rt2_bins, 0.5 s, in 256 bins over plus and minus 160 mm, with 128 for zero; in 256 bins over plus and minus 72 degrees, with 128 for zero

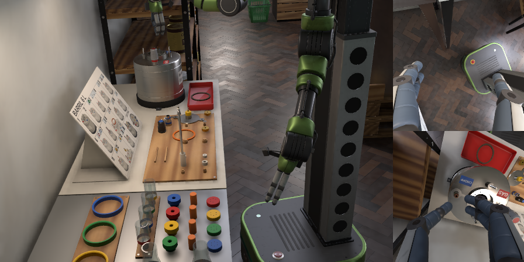R 494 -563 297, -1 5 -100, -22 97 5, 23, tips 0 -20 145, 12 20 147, -12 19 147. L 240 339 12, 21 -27 -94, -52 -84 12, 126, tips 0 75 145, 12 -74 147, -12 -74 147. Base. Camera 670 1498 868, -14 -87 -47, -98 19 -6

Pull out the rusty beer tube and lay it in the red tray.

0 128 126 112 128 128 126 209 128 128 128 128 128 128 128 128 128 128 128 128 128 128 128 0 128 128 128 128 128 128 128 128 128 128 128 128
